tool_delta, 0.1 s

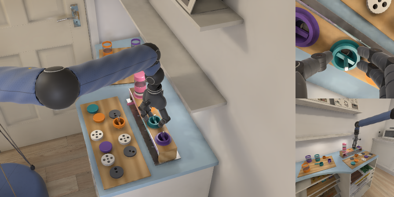R 21 1049 1043, 1 100 6, -75 -4 66, 46, tips 0 -34 176, 15 33 178, -15 36 178. Camera 1152, -1 66 75, 100 1 0

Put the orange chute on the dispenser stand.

R500500500500500500485t500514497i500489498m500488497
